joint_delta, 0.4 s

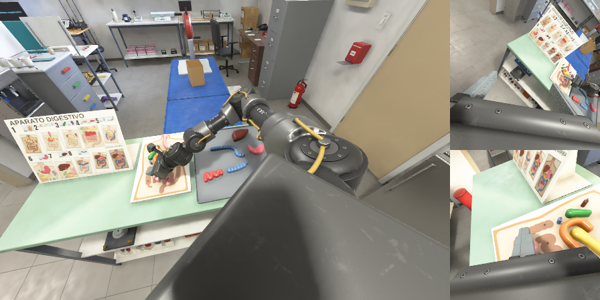R joints 73 41 -107 107 -8 -31 -93, 595 -126 920, 61 51 -60, 64 -77 0, 0. L joints 62 115 -43 143 -43 8 -44, 376 432 1213, 72 -30 -63, -13 -95 29, 110. Torso joints 794. Base. Head -50 49. Camera 101 -60 1487, 42 -51 -75, -77 -64 0

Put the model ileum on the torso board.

R627557499627297495670558 L500499500501499499501500 B500500500
